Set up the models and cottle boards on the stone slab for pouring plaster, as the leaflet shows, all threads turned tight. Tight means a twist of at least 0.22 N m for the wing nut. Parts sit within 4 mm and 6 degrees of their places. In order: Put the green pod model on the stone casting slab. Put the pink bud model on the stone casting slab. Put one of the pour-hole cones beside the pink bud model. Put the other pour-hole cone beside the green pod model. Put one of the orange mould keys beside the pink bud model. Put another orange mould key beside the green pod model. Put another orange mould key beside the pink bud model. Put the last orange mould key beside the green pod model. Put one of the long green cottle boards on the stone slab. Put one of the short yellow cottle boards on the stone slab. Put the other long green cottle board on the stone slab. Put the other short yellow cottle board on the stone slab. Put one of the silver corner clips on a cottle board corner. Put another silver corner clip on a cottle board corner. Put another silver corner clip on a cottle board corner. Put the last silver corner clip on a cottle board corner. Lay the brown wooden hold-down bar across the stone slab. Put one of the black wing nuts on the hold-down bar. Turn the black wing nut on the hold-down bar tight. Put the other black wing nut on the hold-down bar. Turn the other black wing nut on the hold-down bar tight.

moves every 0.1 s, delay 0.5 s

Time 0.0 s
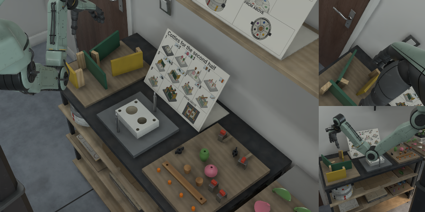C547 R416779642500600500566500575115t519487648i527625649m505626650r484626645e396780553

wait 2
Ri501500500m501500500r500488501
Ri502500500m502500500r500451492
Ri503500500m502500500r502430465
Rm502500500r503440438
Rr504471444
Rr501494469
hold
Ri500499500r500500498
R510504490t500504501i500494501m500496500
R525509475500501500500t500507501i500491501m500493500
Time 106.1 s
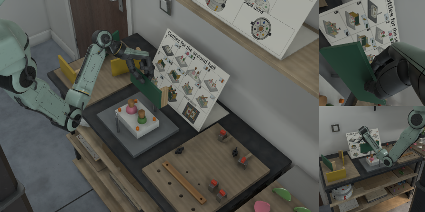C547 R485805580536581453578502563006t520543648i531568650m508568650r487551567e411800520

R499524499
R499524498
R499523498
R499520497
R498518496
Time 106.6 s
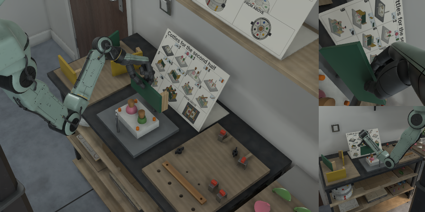C547 R485813580537580453578501563006t520543648i531568650m508568650r487551567e409801516

R499514496
R499511498
R499507500
R500505500
R500502500
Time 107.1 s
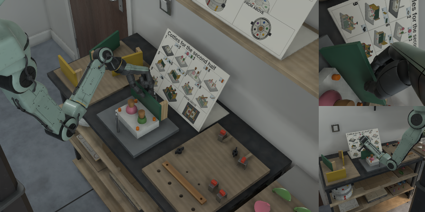C547 R485826579537580453578501563006t520543648i531568650m508568650r487551567e406803511

hold
hold
hold
R500500500t501522492i498489496m499487493
Rt500508498i499496499m500495498
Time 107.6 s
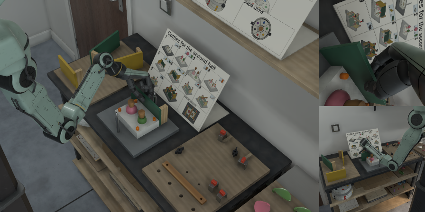C547 R485831578537580453577501563006t520543648i531568650m508568650r487551567e405804509

Rt500499500i500501500m500501500
hold
Ri500501500
Rt500500499i500501500m500501500
Rt500498500i500503500m500503500
Rt500494500i500507500m500508500r500499503
Rt499494500r500498507
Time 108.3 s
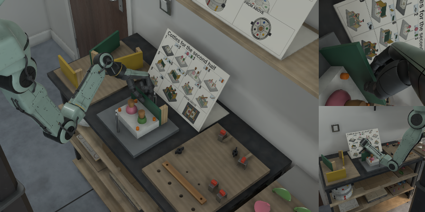C547 R485832578537580454577501563009t520541649i531569650m509569650r487551567e405804509

Rt499496500r500497508
Rt499500500m500501500r500498508
Rt500501500
R500498500r500500503
R500488500i499500500r500500502
R499477502500498500500i499501500m500501500
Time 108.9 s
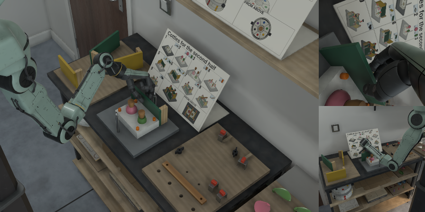C547 R485831578537580454577501563021t520535649i531575650m508576650r487550571e405804509

R495473513500492500500
R490476525500486500500
R488485532500484500500
R488494535500483500500
R488498534500482501500
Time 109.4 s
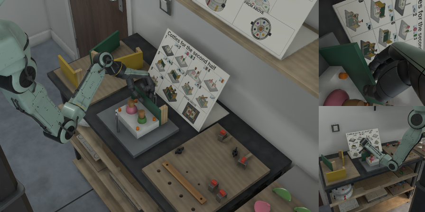C547 R485828578537580454577501564023t519535648i531577650m508577650r487548579e406804510

R488499532501481501500
R488500531501481500500
R489500531501482500500
R489499531501482501500
R490499531501482501500
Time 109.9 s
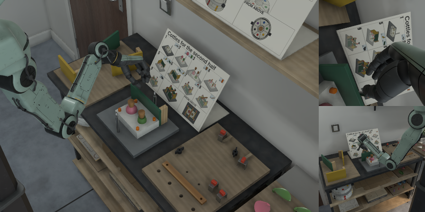C547 R479819594549580466556501583023t519535648i530578650m508578650r487548580e406802515

R490500530501481501500
R490500530501481501500
R491499530501482501500
R490500530501482501500
R490500532501481501500
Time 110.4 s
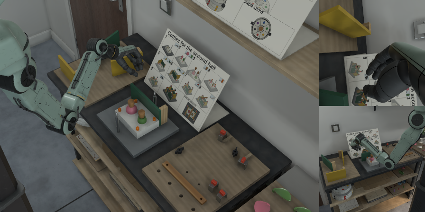C547 R473818613557581485524501597023t519535648i530578650m508578650r487548580e407801518

R490500534501481501500t500499500
R490500535500482501500
R489503535500482501500
R491512527501485501500
R495520517501489501500
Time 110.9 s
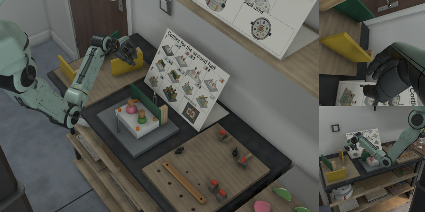C547 R468818629558581504493501600023t519535648i530578650m508578650r487548580e409798523

R498515507501494501500
hold
R500501499
hold
hold
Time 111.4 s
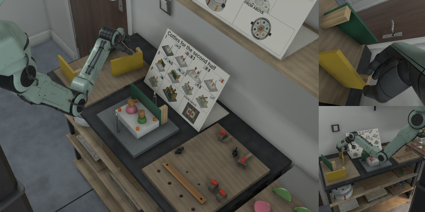C547 R462820648554582522461501592024t519534648i530578650m508578650r487548580e414792533

hold
R501509500
R500518500
R500519500
R500515500
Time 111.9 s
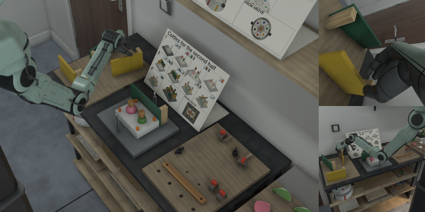C547 R461824650552582525456500590024t519534648i530578650m508578650r487548580e415792534

R500512499
R500510499
hold
R500501500
hold
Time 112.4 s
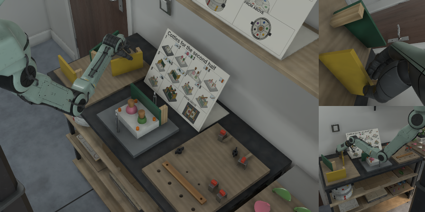C547 R461831651552582525456500590024t519534648i530578650m508578650r487548580e414792533

Rt500503500i500496500m500496500
R500500500t500505500i500495500m500494500
Ri500494500m500494500
Rt500504500i500494499m500494499
Rt500504500i500494499m500494499
Rt500504500i500495500m500494500
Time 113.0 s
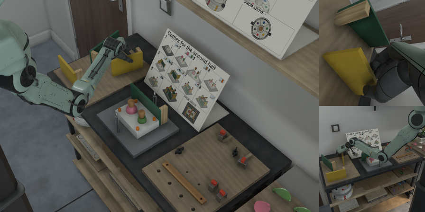C547 R461834650552582525456500590024t519534648i530578650m508578650r487548580e414793532

Rt500499500i500499500m499500500
Rt501511497i499497499m499496498r500501499
Rt502523492i498492496m499491495r500500496
Rt504531487i498487494m499486492
Rr500500496
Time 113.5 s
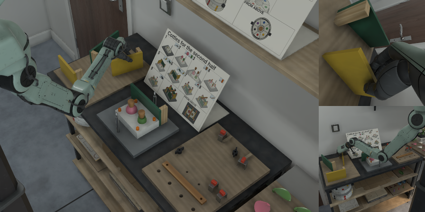C547 R461834650552582525456500590010t520540649i531569650m509569650r487548580e414793532

Rt503529488i498485494m499485492r500500497
Rm499485493r500500497
Rr500500497
Rr500501497
R500497500
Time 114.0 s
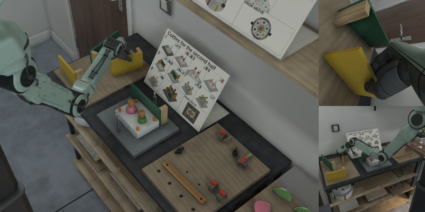C547 R461834650552582525456500590006t520543648i530568649m508568649r487548576e414793532

R500492500r500501497
R500482500500499500500
R500470500
R500459499500499500500r500501498
R500451497499498500500
R499449491499497500500
R497452482499497500500
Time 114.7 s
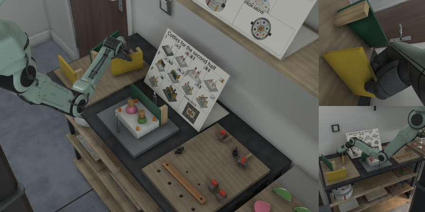C547 R461833650552582525456500590006t520543648i531568649m508568650r487549570e414793532

R494460470499497500500
R492471459499497500500t503528488r500501500
R491483452499496500500
R491491449499496500500
R492497448499497500500
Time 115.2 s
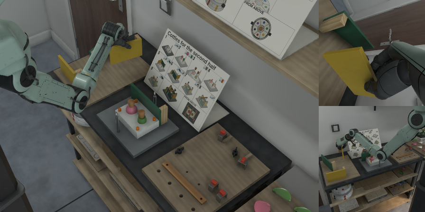C547 R461810649551582527452500588006t520543648i531568649m508568650r487551567e416790535

R492500448499497500500
R493500447498497500500
R495500446498497500500
R499501447499497500500
R504501447499497500500
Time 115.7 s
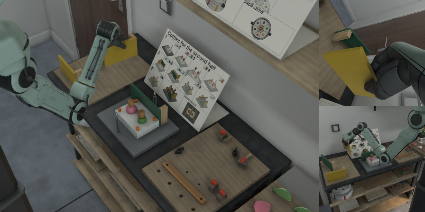C547 R457796626549582531446501584006t520543648i531568649m508568650r487551567e415797524

R507504452498497500500
R507510460
R505517473
R502521488
R500517497499500500500
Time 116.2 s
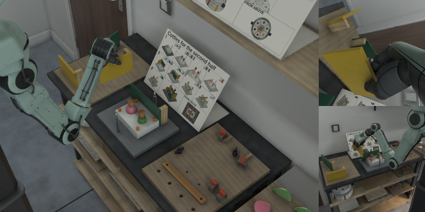C547 R454796597548581533441501581006t520543648i531568649m508568650r487551567e410804506

R500508500
hold
hold
hold
R499499499502499500500
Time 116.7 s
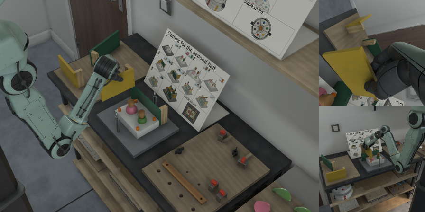C547 R457803579547582534439502579006t520543648i531568649m508568650r487551567e404807493

R499500499503498501500
R500504499
R500510500
R500517500
R499522500
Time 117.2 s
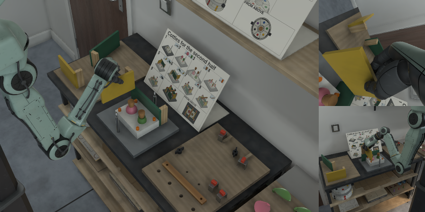C547 R457805579547582533439503579006t520543648i531568649m508568650r487551567e403807493

R499524500
R500525500
R501524499
R502523499t502527489i496484494m499484492
R503521498
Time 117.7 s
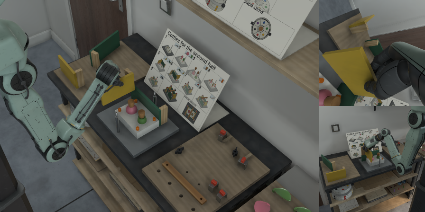C547 R457809579545581536437500578006t520543648i531568649m508568650r487551567e400808490

R504518498
R502515499
R501512499
R500507499
R500504500
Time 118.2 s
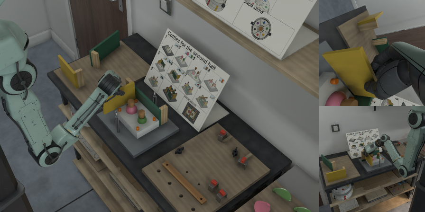C547 R457823579545582536437500578006t520543648i531568649m507568650r487551567e395809485

R500502500
hold
hold
Rt501521492i498488495m500488494
Rt500507498i499496499m500496498
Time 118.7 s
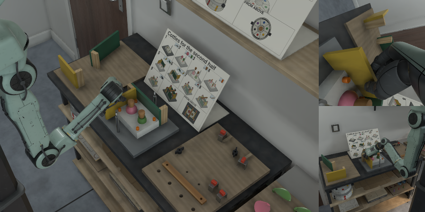C547 R458831578545581536437500578006t519543648i530568650m507568650r487551567e393809483

Rt500499500i500501500m500501500
hold
Ri500501500m500501500
R500500500t500500499i500501500
Rt500498500i500503500m500503500
Rt500494500i500506500m500507500r500499503
Rt500494500i501506500r500499506
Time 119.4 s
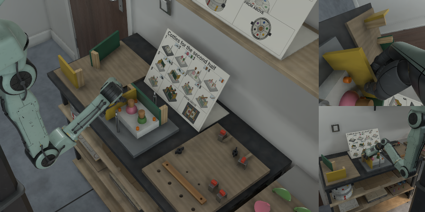C547 R458832578545581536437500578009t519541648i530569650m507569650r487551567e393809483

Rt500496500r500499506
R500498500t500500501m501501500r500499507
R500488500r500499506
R499478502t501500500i500501500m501501500r500498505
R495474514500498501500m500501500r500499503
R490475527499497502500t500499500
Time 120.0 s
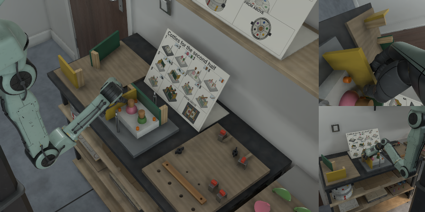C547 R458832578545581536437500578022t519535648i530576650m507576650r487550572e393809483

R486484538498497502500
R484493545497497502500
R483498547498496503500
R482498547498496504500
R482498547498496504500
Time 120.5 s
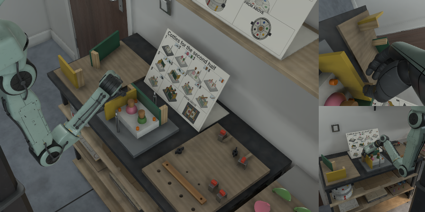C547 R457822582544582537436500577023t520535648i531577650m508577650r487548579e396808486

R482498548498495503500
R483499547498495503500
R482499547498496503500
R482498547498496503500
R483498547498495503500
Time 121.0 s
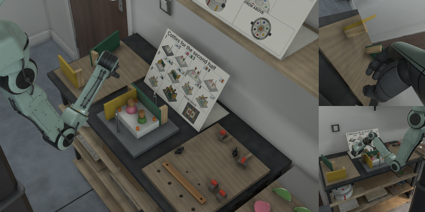C547 R447819607538586535431501573024t519534649i531577650m508577650r487548580e406806502

R483499547498495504500
R483499548497496503500
R483498548498496503500
R482498546498496503500
R484500542498497502500
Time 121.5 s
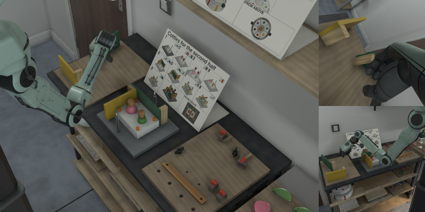C547 R437818634530590533425501567024t519534649i531577650m508578650r487548580e411798524

R486500538499497502500
R489506531500498502500
R493516521500498501500
R497518510
R499510503
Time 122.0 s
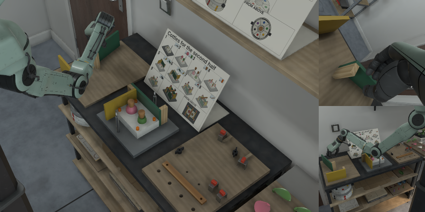C547 R426818660523593529420501561024t519534649i531577650m508578650r487548580e414782547

hold
hold
R501500500
hold
hold
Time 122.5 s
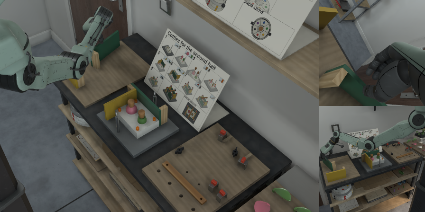C547 R422823672520594527418501558024t519534649i531577650m508578650r487548580e414769560

R501509500
R501518499500501500500
R500519499
R500515500
R500512500
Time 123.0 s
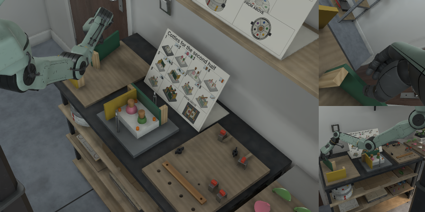C547 R422823672520594528418500558024t519534649i531577650m508578650r487548580e414769560

R500510500
hold
hold
R500500499
Rt500503500i500498500m500498500
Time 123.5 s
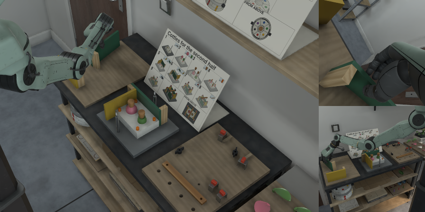C547 R422832672520594528419500559024t519534649i531577650m508578650r487548580e414769560

Rt500506500i500495500m500495500
Rt500506500m500495500
Rt500506500i500495500m500494500
Rt500505500i500495500m500494500
Rt500505500i500495500m500494500
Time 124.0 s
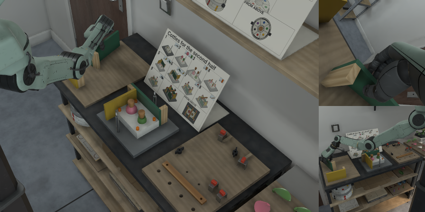C547 R422834672520594528419500559023t519535649i531577650m508577650r487548580e414769560

Rt500500499i500495500m500499500
Rt500508498i499497499m500497498
Rt502520493i498493497m499492495r500500497
Rt503531488i497488495m499486493r500500496
Rt504533486i498485494m499485493
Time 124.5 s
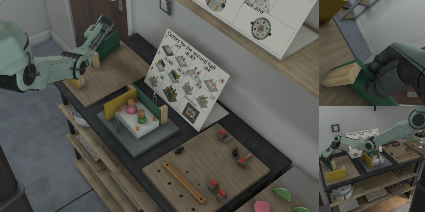C547 R422834672520594528419500559010t520541649i531570650m508570651r487548580e414769560

Ri498485494r500500497
Rt504531487r500500497
Rr500500497
Rr500501497
R500499500r500501497
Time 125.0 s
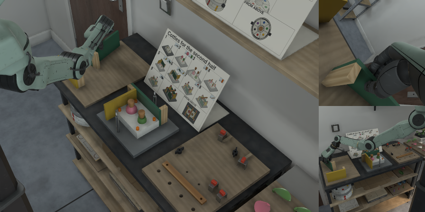C547 R422834672520594528419500559006t519543649i530569650m508569650r487549576e414769560

R500495500
R500488500r500501497
R500475500
R500463499
R501454499m498484492r500501498
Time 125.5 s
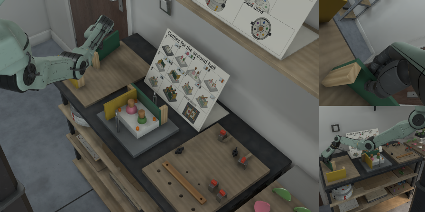C547 R422834672520594528419500559006t520544649i531568650m509569650r487549572e414769560

R501450497500501500500
R503456490500505500500
R505465483500510500500
R506470478499512501500
R508476472499514501500
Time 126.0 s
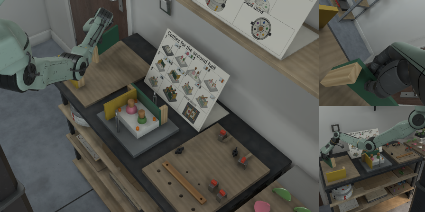C547 R422821672520594528419500559006t520544649i531568650m509569650r487550568e414770559

R511483466500516500500
R512489462500517499500
R512492460499518500500
R512496460499518500500
R513498461500518499500
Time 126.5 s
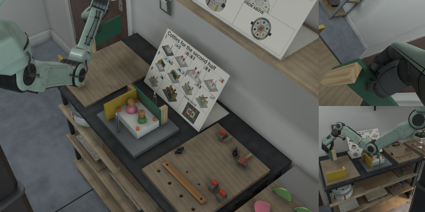C547 R424800664523594525429499570006t520544649i531568650m508569650r487551567e413774555

R512499461500518500500
R512500462499519500500
R512500463499519499500
R511499463499518499500
R511500463499518500500
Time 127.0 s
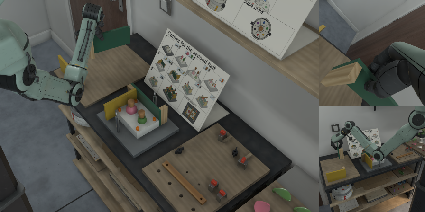C547 R431796642530594516455499589006t520544649i531568650m508568650r487551567e411788541

R512500463499519500500
R512500463499519499500
R512499463499519499500
R512499463499518500500
R512499463499518500500
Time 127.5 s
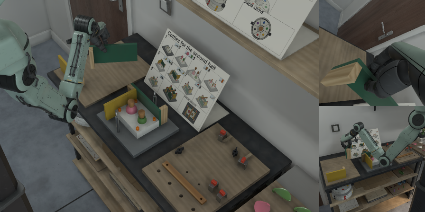C547 R438796620534594506489498599006t520544649i531568650m508568650r487551567e407797528

R513500462499519499500
R513500462499519499500
R513500461499518499500
R513500460499518499500
R514499458499519499500
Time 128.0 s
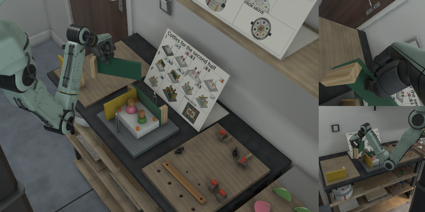C547 R444796599533594494524498597006t520544649i531568650m508568650r487551567e404802517

R515499458499518499500
R513500459501516498500
R512500462503515497500
R511505467500513499500
R510512472496511502500
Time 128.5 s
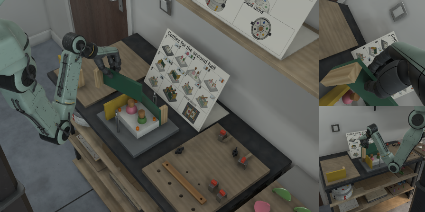C547 R452796575529594482559497581006t520544649i531568650m508568650r487551567e401806505

R506518484
R502520495498502500500
R500513499
R499504500
R500500500500500500500
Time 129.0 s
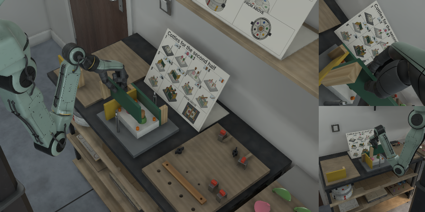C547 R459798555524594476578496563006t520544649i531568650m508568650r487551567e398808495

hold
hold
R499499500499499498500
R499500500499499496500
R499504500
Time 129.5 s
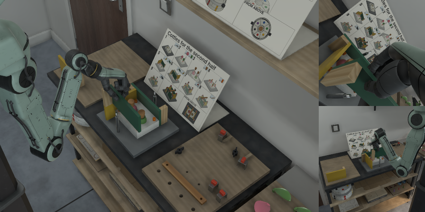C547 R459804554523594474579498561006t520544649i531568650m508568650r487551567e396808491

R500509500
R500516500
R500522499
R500524499
R499524500
